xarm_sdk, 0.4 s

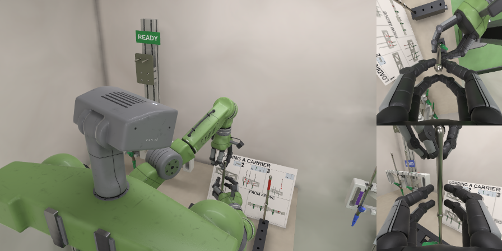R 606 -88 322, 85 53 1, 53 -85 1, 18, tips 18 -17 146, 18 17 147, -18 17 147, -18 -17 146. L 614 -68 408, 0 0 -100, -97 26 0, 5, tips 19 9 147, 18 -12 147, -18 -6 145, -18 5 146. Base. Camera -279 -293 1056, 82 34 -46, 40 -92 2
right.set_servo_cartesian([606.2, -87.6, 322.1, 34.5, -89.1, 177.5])
right.set_gripper_position(124)
right.move_thumb(18.4, -17.2, 146.5)
right.move_index(18.4, 17.3, 147.0)
right.move_middle(-18.4, 17.1, 146.7)
right.move_ring(-18.4, -17.0, 146.5)
left.set_servo_cartesian([614.2, -67.8, 407.7, 179.8, -0.2, -104.9])
left.set_gripper_position(36)
left.move_thumb(18.7, 9.2, 146.6)
left.move_index(18.4, -12.1, 146.9)
left.move_middle(-18.4, -5.6, 145.4)
left.move_ring(-18.4, 5.5, 145.6)
base.move(0.0, 0.0, 0.0)

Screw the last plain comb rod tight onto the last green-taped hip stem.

right.set_servo_cartesian([606.1, -87.6, 322.2, 36.2, -89.1, 175.8])
right.set_gripper_position(125)
right.move_thumb(18.4, -16.8, 146.5)
right.move_index(18.4, 16.9, 146.9)
right.move_middle(-18.4, 16.8, 146.8)
left.set_servo_cartesian([625.6, -78.1, 407.9, 180.0, -0.2, -157.8])
left.set_gripper_position(0)
left.move_thumb(18.6, -2.7, 140.9)
left.move_index(18.4, 5.7, 139.1)
left.move_middle(-18.4, 8.2, 138.4)
left.move_ring(-18.4, -8.2, 138.8)
base.move(0.1, 0.2, 0.0)
